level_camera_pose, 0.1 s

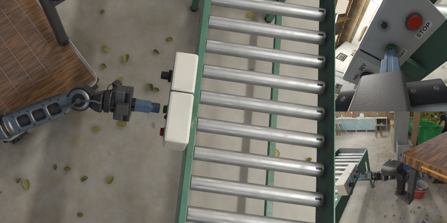R 33 1088 326, 99 0 -13, -9 71 -70, 0. Camera 2033, 6 96 28, 100 -6 0
R508772331599500487491571430000

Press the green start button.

R510772331
